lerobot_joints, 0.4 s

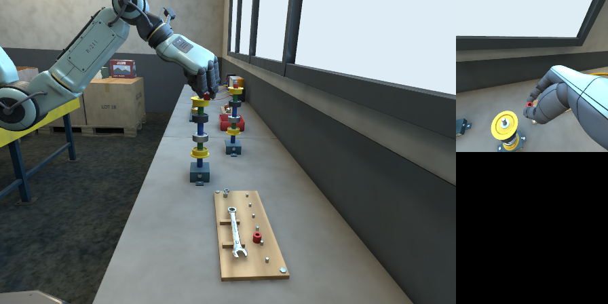R joints -5 20 117 -9 -92 51, 693 55 278, 31 37 -88, 76 -65 0, 6, tips 19 35 149, 22 66 150, 8 54 76, -13 52 67. Torso joints 678. Camera 621 -691 394, 16 92 -35, 99 -16 5
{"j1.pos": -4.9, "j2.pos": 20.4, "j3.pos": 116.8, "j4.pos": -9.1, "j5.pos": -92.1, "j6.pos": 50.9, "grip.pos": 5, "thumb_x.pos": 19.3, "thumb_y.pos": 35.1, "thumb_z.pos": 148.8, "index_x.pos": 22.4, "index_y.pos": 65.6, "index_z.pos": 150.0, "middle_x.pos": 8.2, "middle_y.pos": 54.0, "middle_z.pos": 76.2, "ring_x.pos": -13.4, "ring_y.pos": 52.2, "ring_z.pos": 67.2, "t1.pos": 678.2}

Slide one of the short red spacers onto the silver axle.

{"j1.pos": -16.8, "j2.pos": 24.0, "j3.pos": 117.3, "j4.pos": -24.3, "j5.pos": -100.7, "j6.pos": 62.6, "grip.pos": 0, "thumb_x.pos": 20.3, "thumb_y.pos": 46.5, "thumb_z.pos": 145.9, "index_x.pos": 24.1, "index_y.pos": 54.6, "index_z.pos": 146.0, "middle_x.pos": 8.2, "middle_y.pos": 54.0, "middle_z.pos": 76.0, "ring_x.pos": -13.3, "ring_y.pos": 52.3, "ring_z.pos": 67.1, "t1.pos": 678.2}
